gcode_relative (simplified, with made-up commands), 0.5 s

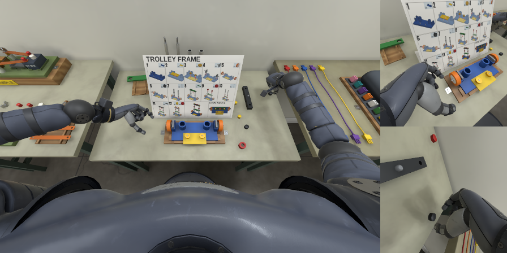R 638 -466 48, 13 -49 -86, 97 26 0, 22, tips 15 21 125, 15 72 125, 6 44 75, -10 40 66, -21 39 60. L 375 180 125, -27 -58 -77, -96 23 17, 48, tips 15 -4 124, 15 -89 126, 6 -44 74, -10 -41 66, -22 -40 59. Base. Head 0 63. Camera 113 0 612, 45 0 -89, 0 -100 0

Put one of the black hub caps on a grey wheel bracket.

T1 G91 G1 X3.6 Y-10.0 Z-28.3 A0.5 B-0.5 C-0.5 S22.5
T2 G91 G1 X0.0 Y0.0 Z0.0 A0.0 B0.0 C0.0 S47.4
